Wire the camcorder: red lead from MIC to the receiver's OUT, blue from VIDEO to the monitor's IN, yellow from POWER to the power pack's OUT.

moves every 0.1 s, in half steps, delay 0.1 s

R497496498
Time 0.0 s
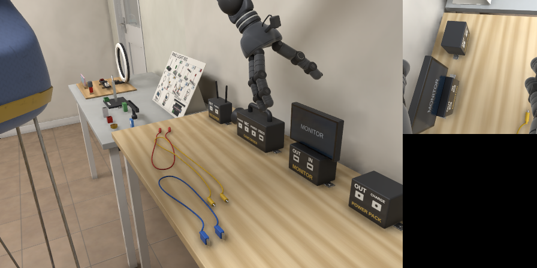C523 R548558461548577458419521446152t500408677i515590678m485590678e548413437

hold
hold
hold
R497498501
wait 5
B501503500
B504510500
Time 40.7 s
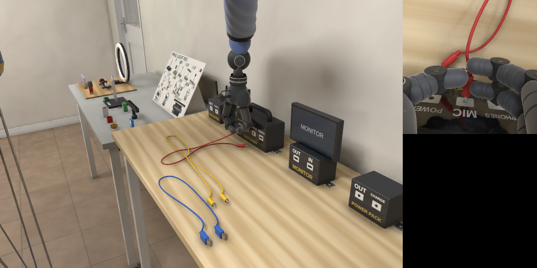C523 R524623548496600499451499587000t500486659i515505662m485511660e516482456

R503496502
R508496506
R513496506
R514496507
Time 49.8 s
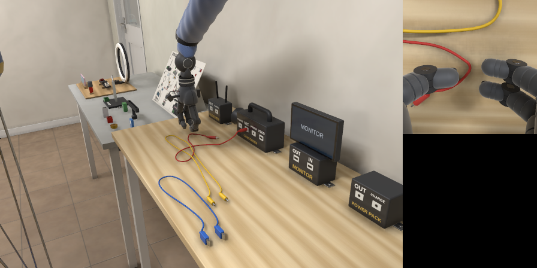C523 R481626575500600500461500592025t500475658i515523660m485523660e509490483

R497482498
hold
hold
hold
R515496491500520500500
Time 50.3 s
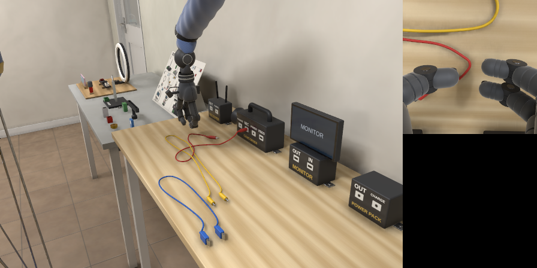C523 R481624574500600500461500592025t500475658i515523660m485523660e509489482

R533492483500540500500
R541490477501552498500
R543490475501554498500
R545492475500556500500e508504467
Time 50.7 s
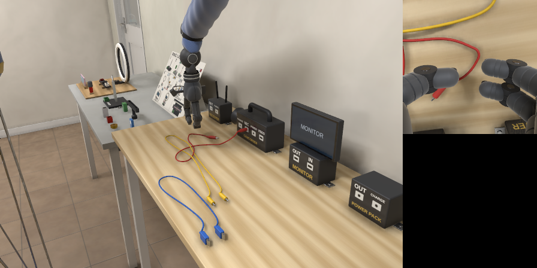C523 R488623571500600500490500600025t500475658i515523660m485523660e511490475

R544492476500556500500e507500471
R543496478501554498500e507502468
R539506478501548498500
R523516487500530500500
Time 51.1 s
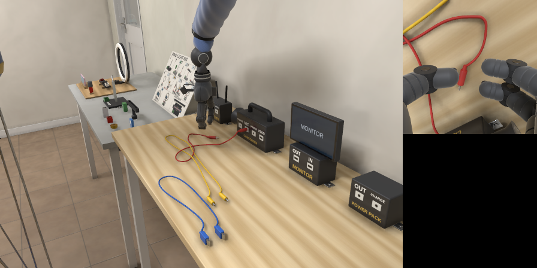C523 R498623566500600500530500595025t500475658i515523660m485523660e512490468

R507524493
R498518499
hold
hold
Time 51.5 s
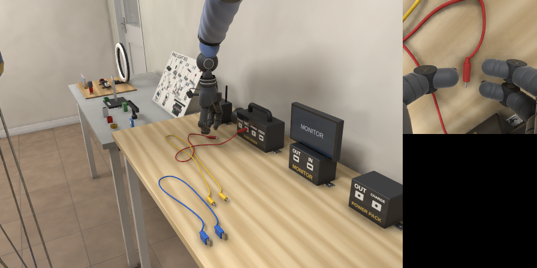C523 R500627565500600500539500592025t500475658i515523660m485523660e512493468

hold
hold
hold
hold
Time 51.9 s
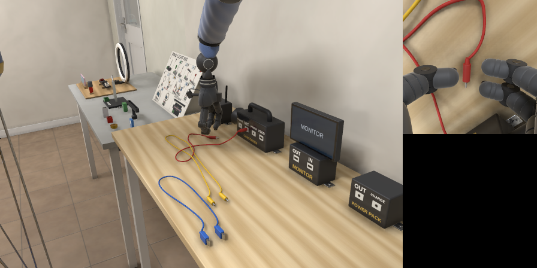C523 R500627565500600500538500592025t500475658i515523660m485523660e512493468

R497496498
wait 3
R493510496500502500500
R488524492
R488528492
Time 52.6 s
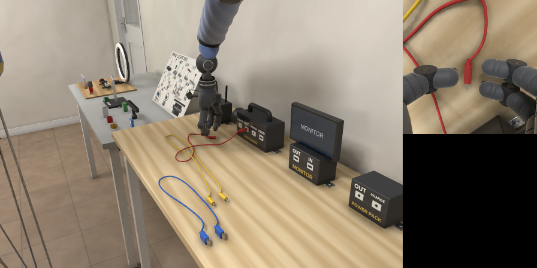C523 R499630564500600500539500592025t500475658i515523660m485523660e512494468

R492522497
R497516501
R497512501
hold
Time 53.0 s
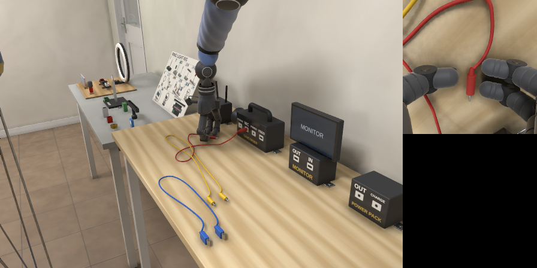C523 R499635564500600500539500592025t500475658i515522660m485522660e511497469

R497500498
Rt500505500i500496500m500496500
hold
Rt500505500i500496500m500496500
Rt500503501i500496501m500496501
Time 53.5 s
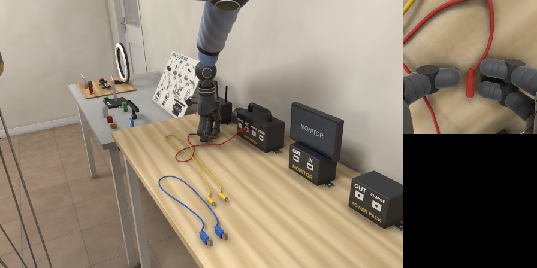C523 R499635564500600500539500592017t500480658i515519659m485519659e511497468

Rt500503501i500496501m500496501
Ri500496501m500496501
Rt500503500i500495500m500495500
Rt500501500i500495500m500495500
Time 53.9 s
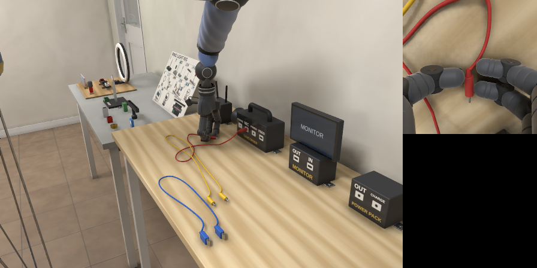C523 R499634564500600500539500592010t500483659i515516660m485515660e511497468

Rt500499500i500495500m500500499
R497500498498500499500i500494500m500501500
hold
Ri500494500
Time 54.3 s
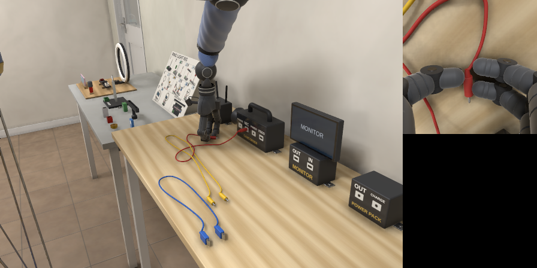C523 R499634564500600500539500592009t500482659i515511660m485515660e511497469

Ri500494500
hold
Rt500501500i500498500
Rt500510495i500494496m500493497
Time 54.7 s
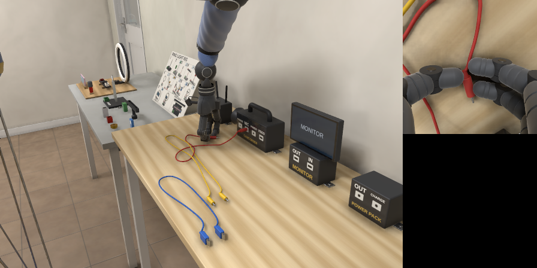C523 R499634564500600500539500592007t500481659i515507661m485515660e511497469

Rt500518489i500487491m500486492
Rt500524484i500482487m500480488
Rt500521486m500481489
R497490498t500520487
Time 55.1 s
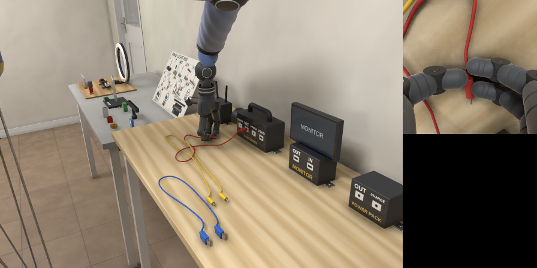C523 R499635564500600500539500592000t500486657i515505659m485513659e511497469

R497480498t500520487i500482489
R497470501t500518488i500483490m500483491
R497464501t500516491i500486492m500485493e505480496
R497460501t500513493i500488493m500488494
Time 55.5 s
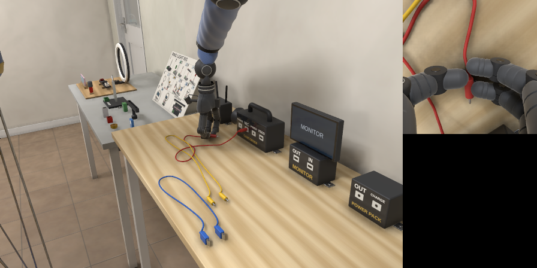C523 R499631564500600500539500592000t500486657i515505660m485512660e512494468

R497460501t500510495i500490495m500490496
R498468499m500490495
R498476499t500511494
R497486501
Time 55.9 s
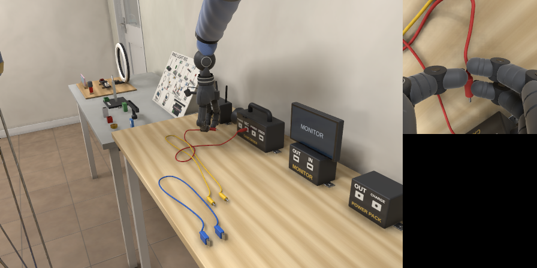C523 R499624564500600500539500592001t500486658i515505661m485512661e513491467

hold
hold
hold
R487486520508488488500
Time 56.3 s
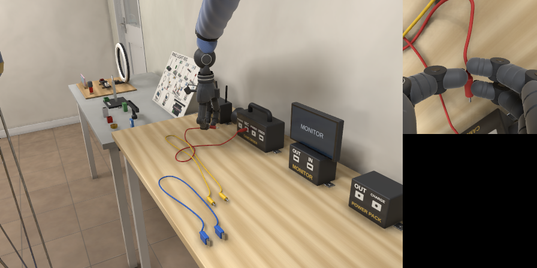C523 R499623564500600500539500592000t500486659i515505661m485512661e513491467

R475478541517476475500
R466472555523470469500t500512493i500489493m500489494
R465472561525466469500t500515491i500487492m500487493e502494501
R460474575524460475500t500517489i500485490m500485491e497494519
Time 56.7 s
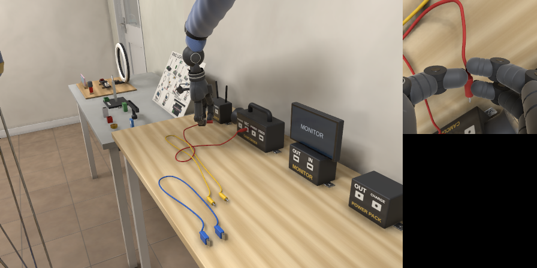C523 R494619573516598513521483596000t500486659i515505661m485512661e513489468

R456478588515454484500t500519488i500483489m500483490
R457492591495454497500t500521486i500482488m500481489
R460506589477458506500
R470512586467462510500i500482488
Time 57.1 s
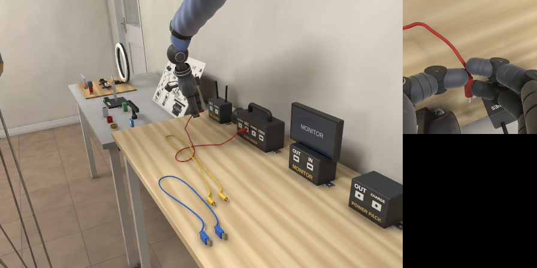C523 R486616592517596522488479597000t500486659i515505661m485512661e508489485

R481514576465468510500t500523483i500480486m500479487e441524633
R505516558474480507500e448532597
R530520539486492503500e461524566
R539514524
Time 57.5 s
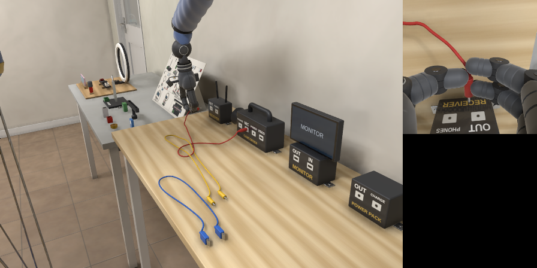C523 R485621606508600504469499595000t500487659i515504661m485512661e499493506

R531508515498500499500
R514504507t500522484i500481487m500480487
Rt500519487i500484489m500483489
Rt500516490i500486492m500485492
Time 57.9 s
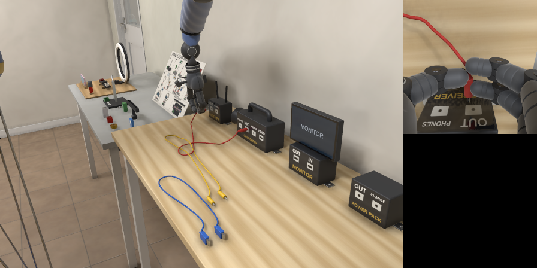C523 R490623609507600502469500595000t500486659i515504660m485512661e497494509

R498496499t500513492i500489493m500488493
Rt500512493i500490494m500489494
hold
hold
